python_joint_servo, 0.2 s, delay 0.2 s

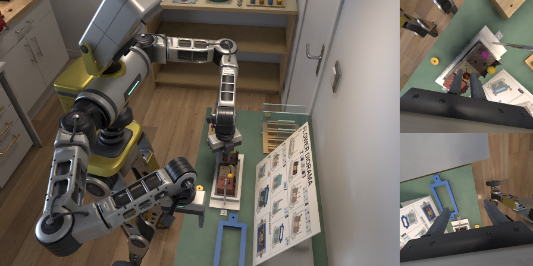R joints 80 70 -74 118 90 -98 129, 378 -299 234, 0 -1 -100, -99 -14 0, 78. L joints 84 23 -102 101 -98 78 27, 402 51 116, 0 0 -100, 79 62 0, 19. Torso joints 468. Base. Camera 581 -750 1065, -23 67 -71, 95 30 -2
right.servo_j([1.389, 1.216, -1.287, 2.052, 1.564, -1.704, 2.257])
right.gripper.move(0.078)
left.servo_j([1.473, 0.406, -1.773, 1.759, -1.705, 1.354, 0.473])
left.gripper.move(0.019)
torso.move(0.468)
base.move(0.000, 0.000, 0.000)

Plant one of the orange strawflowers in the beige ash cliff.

left.servo_j([1.438, 0.398, -1.795, 1.737, -1.740, 1.324, 0.470])
left.gripper.move(0.016)
